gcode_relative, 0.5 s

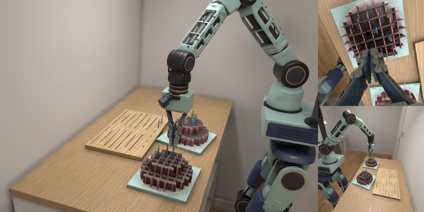R 400 336 155, 0 0 -100, 100 -9 0, 1. Base. Camera 212 1281 669, 24 -90 -37, -96 -28 6

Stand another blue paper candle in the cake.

G91 G1 X0.2 Y0.2 Z-5.3 A0.0 B0.0 C0.0 S0.0
